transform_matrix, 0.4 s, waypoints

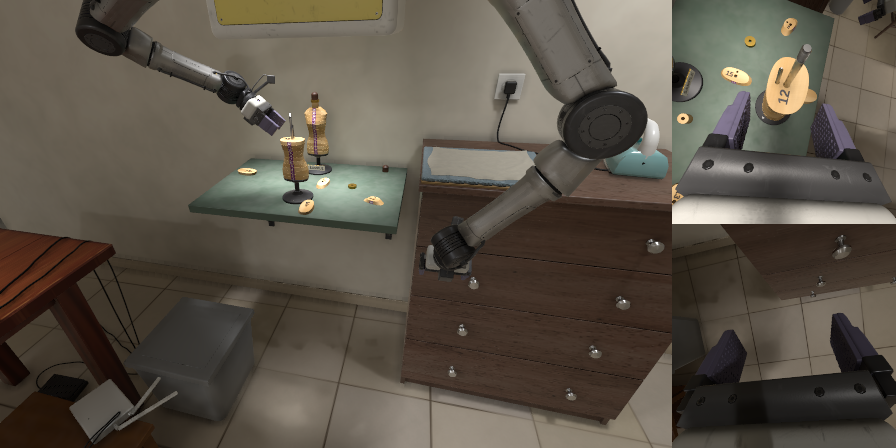R 87 -292 782, 58 0 -82, 0 -100 0, 94. L 347 250 1070, 7 -75 -66, -99 -11 2, 68. Base. Camera -644 -200 1340, 83 22 -51, 24 -97 -3
right matrix: 0.817 0.003 0.577 0.087 0.002 -1.000 0.001 -0.292 0.577 0.000 -0.817 0.782; gripper: 0.094
left matrix: 0.088 -0.994 0.069 0.347 -0.657 -0.109 -0.746 0.250 0.749 0.020 -0.663 1.070; gripper: 0.068
base: 0.000 0.000 0.000

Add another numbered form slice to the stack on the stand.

right matrix: 0.817 0.002 0.577 0.087 0.003 -1.000 0.000 -0.292 0.577 0.001 -0.817 0.782
left matrix: 0.315 -0.885 0.343 0.404 -0.594 -0.466 -0.656 0.334 0.740 0.003 -0.672 1.069; gripper: 0.094
